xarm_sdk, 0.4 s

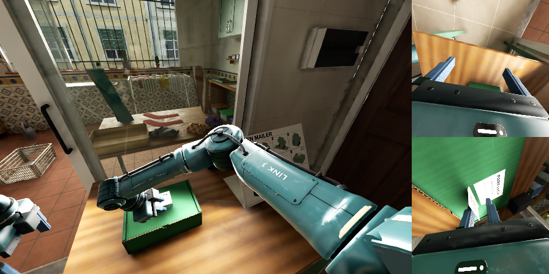R 489 -14 107, 29 -48 -83, 95 0 33, 25. L 437 296 160, -1 1 -100, 100 2 -1, 110. Base. Camera 113 -34 583, 81 -32 -50, -37 -93 0
right.set_servo_cartesian([489.5, -13.9, 107.4, 158.5, 26.9, 80.2])
right.set_gripper_position(192)
left.set_servo_cartesian([437.4, 295.7, 160.3, -179.5, -0.3, 91.0])
left.set_gripper_position(847)
base.move(0.0, 0.0, 0.0)

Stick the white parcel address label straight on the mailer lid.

right.set_servo_cartesian([497.7, -14.4, 95.1, 185.1, 28.4, 93.0])
left.set_servo_cartesian([437.5, 295.9, 159.9, -179.5, -0.3, 91.0])
left.set_gripper_position(850)
base.move(0.0, -0.1, 0.0)
